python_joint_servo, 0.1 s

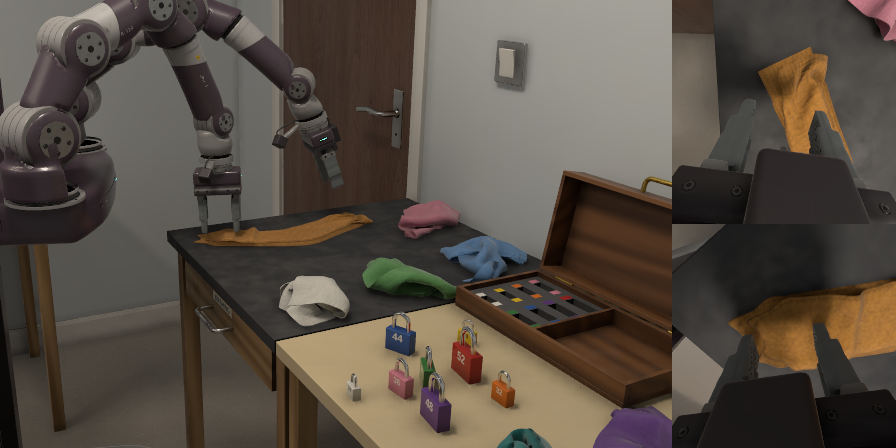R joints -39 29 25 100 -4 25 -42, 361 49 850, 4 0 -100, 100 -9 4, 55. L joints -7 39 17 75 -11 30 24, 614 143 922, 34 5 -94, 15 -99 0, 54. Torso joints 674. Base. Camera 314 -1503 1363, 18 93 -31, 98 -18 2
right.servo_j([-0.686, 0.505, 0.433, 1.747, -0.061, 0.430, -0.740])
right.gripper.move(0.055)
left.servo_j([-0.123, 0.676, 0.298, 1.301, -0.190, 0.531, 0.424])
left.gripper.move(0.054)
torso.move(0.674)
base.move(0.000, 0.000, 0.000)

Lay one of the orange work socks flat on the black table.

right.servo_j([-0.693, 0.527, 0.446, 1.736, -0.075, 0.397, -0.720])
left.servo_j([-0.123, 0.676, 0.298, 1.301, -0.190, 0.531, 0.423])
